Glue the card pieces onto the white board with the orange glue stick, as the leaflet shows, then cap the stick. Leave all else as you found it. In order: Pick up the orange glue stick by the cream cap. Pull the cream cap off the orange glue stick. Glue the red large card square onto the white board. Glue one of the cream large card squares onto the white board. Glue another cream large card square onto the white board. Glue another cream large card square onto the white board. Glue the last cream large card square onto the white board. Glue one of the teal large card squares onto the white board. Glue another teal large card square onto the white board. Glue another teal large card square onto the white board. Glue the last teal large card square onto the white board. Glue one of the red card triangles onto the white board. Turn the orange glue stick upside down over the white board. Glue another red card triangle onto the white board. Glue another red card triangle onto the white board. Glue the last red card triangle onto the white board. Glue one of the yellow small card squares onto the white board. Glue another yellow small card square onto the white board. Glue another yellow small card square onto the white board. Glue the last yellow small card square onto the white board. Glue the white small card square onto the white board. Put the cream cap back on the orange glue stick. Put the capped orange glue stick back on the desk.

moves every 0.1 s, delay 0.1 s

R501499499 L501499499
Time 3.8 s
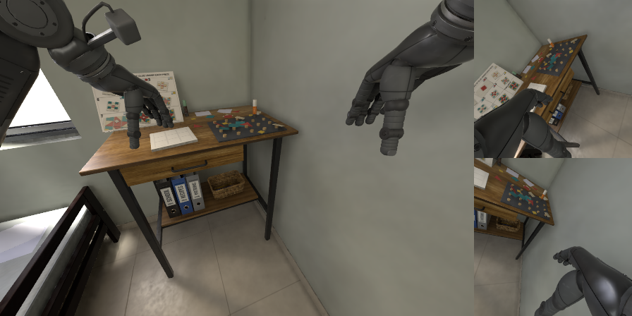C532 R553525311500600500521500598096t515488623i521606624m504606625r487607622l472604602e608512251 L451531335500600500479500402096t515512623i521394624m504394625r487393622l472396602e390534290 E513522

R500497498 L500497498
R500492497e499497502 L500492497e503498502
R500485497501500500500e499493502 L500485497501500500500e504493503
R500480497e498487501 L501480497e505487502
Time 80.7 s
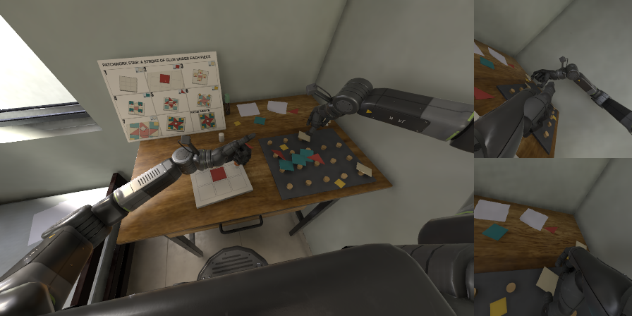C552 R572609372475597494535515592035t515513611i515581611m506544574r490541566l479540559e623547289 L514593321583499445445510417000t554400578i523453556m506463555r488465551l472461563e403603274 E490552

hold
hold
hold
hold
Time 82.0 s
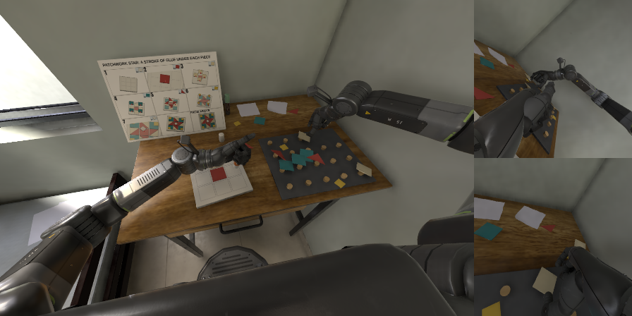C552 R572613372475597494536515592035t515513611i515581611m506544574r490541566l479540559e623548290 L513593321583499445445510417000t554400578i523453556m506463555r488465551l472461563e403603274 E490552

R496517498
R496510498
R497505498 L499500498
R498501498 L498504497500501499500
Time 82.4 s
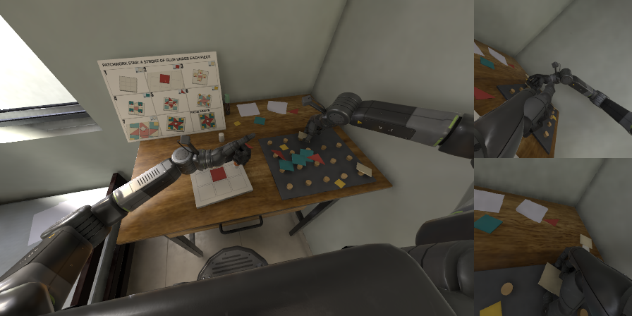C552 R571618372475597494537515592035t515513611i515581611m506544574r490541566l479540559e622549291 L513593321583499445445510417000t554400578i523453556m506463555r488465551l472461563e403603274 E490552

Rt501503496i501497496 L498508497
R499500499t501505496i501495497 L498508498
R499501499i501495497 L498505498
Rt501504499i501496500 L495502497
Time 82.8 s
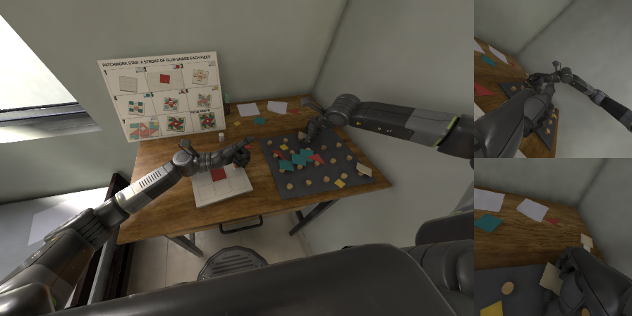C552 R570619372475597494537515592029t516517607i516577608m506544574r490541566l479540559e622550292 L513596320583498444445511417000t554400578i523453556m506463555r488465551l472461563e404605273 E490552

Rt500502500i500499500 L492501496
Rt500503499i500497499m500500499r500500499l500500499 L490501496
Rt500504499i500496498m500500497r500500497l500500497 L488501496
R499495499 L488501496
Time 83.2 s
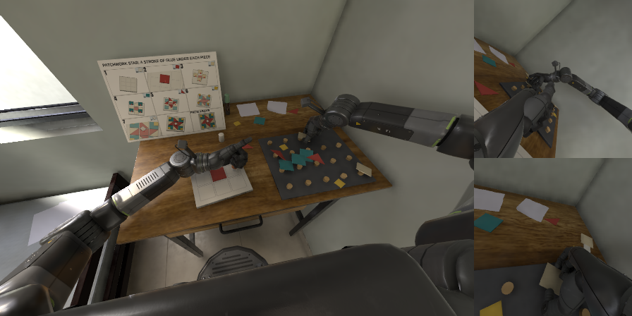C552 R570619372475597495537515592028t516518607i516577608m506544573r490541566l479540559e622550292 L511596319583499444444511418000t554400578i523453556m506463554r488465551l472461563e403605272 E490552

R499491499i501494499m500500497r500500497 L488501496
R499485499m500500497r500500497l500500498 L489501496
R499482499m500500497l500501498 L489501496
R499486499m500500497r500500497l501501498 L492501497
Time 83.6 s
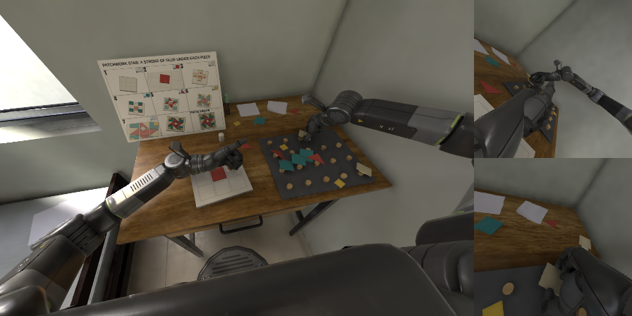C552 R570615372475597495537515592027t517518607i516577608m506544569r490541561l479540555e622549291 L506596318583499444444511418000t554400578i523453556m506463554r488465551l472461563e399604269 E490552

Rt499504499m500500497r500500497l500501498
hold
Rm500500497r499501498l500501498
R499499499
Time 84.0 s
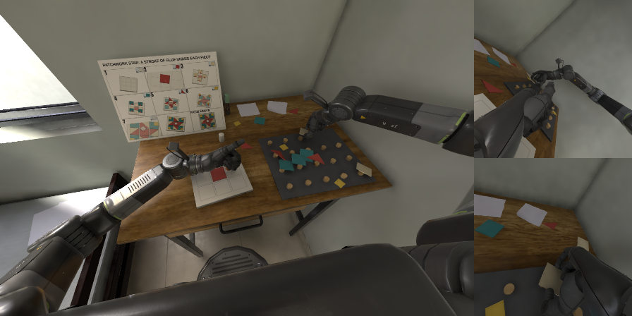C552 R570613372475597495537515592027t516518607i516577608m506544566r490541559l478541553e622548291 L506596318583499444444511418000t554400578i523453556m506463554r488465551l472461563e399604268 E490552

R493495496501498499500 L498498499
R482489491502494498500 L497493499
R469485485503489498500 L490487497499499502500
R457487479504486497500e496494506 L479483494498500505500e475477499
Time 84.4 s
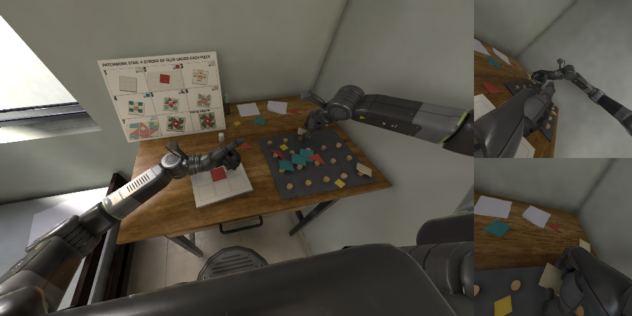C552 R564610369477597495530512595027t516518607i516577608m506544564r490541558l478542552e622548291 L504594317583499444445510417000t554400578i523453556m506463554r488465550l472461563e397603268 E490552

R450491475504485496500e491493512 L466485490496500508500
R447493473503486496500 L453489488495500510500
R448496473503488497500 L446494486495500510500
R447496474503488498500 L443496485496501509500
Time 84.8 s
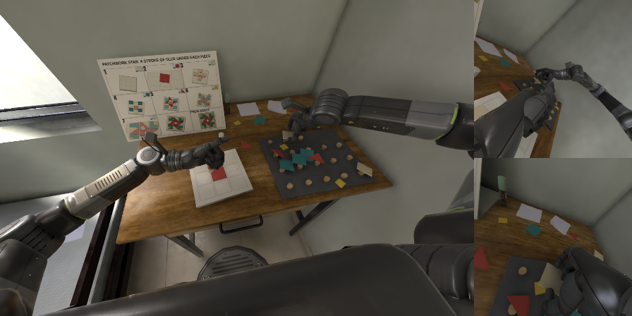C552 R547607361482598496513507599027t516518607i516577608m506544564r490541558l478542552e620545295 L491590314583505445444499417000t554400578i523453556m506463555r488465550l472461563e386593265 E490552

R448498474502488498500 L444498485496501508500e470470469
R448499474502488497500 L445499485496501508500
R449500474502488497500 L445499486497501508500
R449502474502488497500 L445500485496501508500
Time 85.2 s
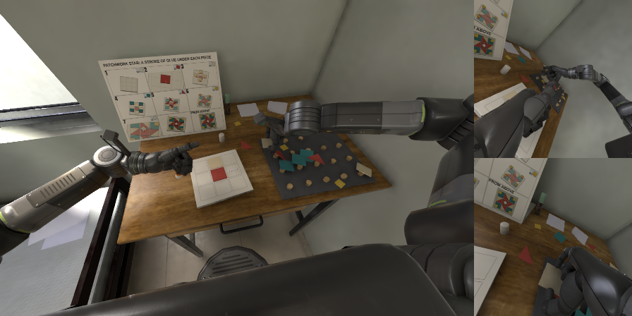C552 R524608349488599497495503600027t516518607i516577608m506544564r490541558l478542552e608545308 L466590308582513444445487417000t554400578i523453556m506463555r488465550l472461563e371579249 E490552

R449503475502487497500 L448498486497501507500
R449505474502485497500e456497528 L455497488498501505500
R454508477502485497500e457498524 L468498492
R463511481502487497500e465505518 L485499496
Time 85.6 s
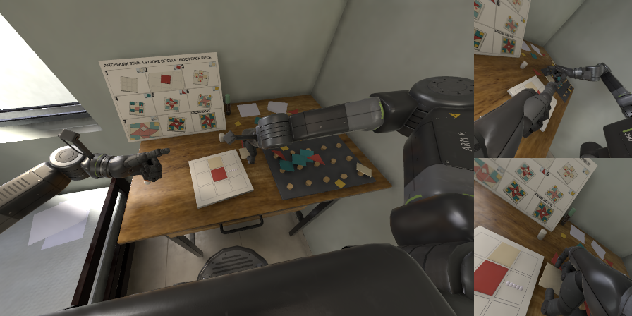C552 R504611340493600498475500597027t516518607i516577608m506544564r490541558l478542552e592545319 L448591303581517443446480418000t554400578i523453556m506463555r488465550l472461563e367572239 E490552

R476512487501491498500e475508512 Le499500501
R490506493
hold
hold
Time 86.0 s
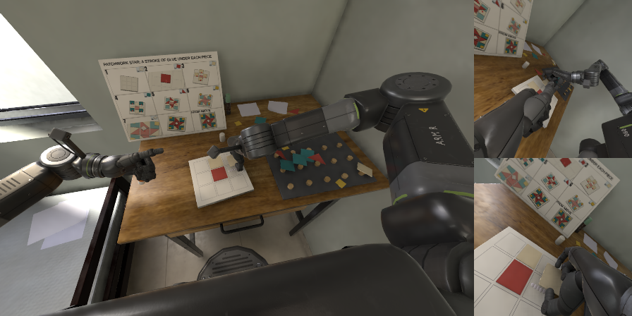C552 R498613336495600498468500595027t516518607i516577608m506544564r490541558l478542552e586546322 L447590303580516443446480418000t554400578i523453556m506463555r488465550l472461563e366571239 E490552

hold
hold
hold
R502499500 L502499499
R503499500 L503499499500500501500
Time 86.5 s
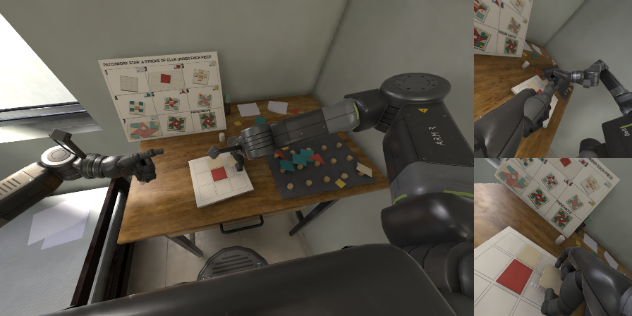C552 R498613336495600498468500595027t516518607i516577608m506544564r490541558l478542552e586546322 L447590303580516443446480418000t554400578i523453556m506463555r488465550l472461563e366571239 E490552

hold
hold
hold
R500505492499499505500
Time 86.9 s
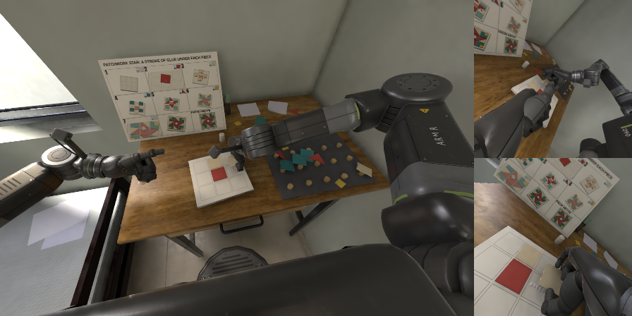C552 R498613336495600498468500595027t516518607i516577608m506544564r490541558l478542552e586546322 L447590303580517443446480418000t554400578i523453556m506463555r488465550l472461563e366571239 E490552

R499510484499499509500
R499513482499499508500
R498511486
R499509492
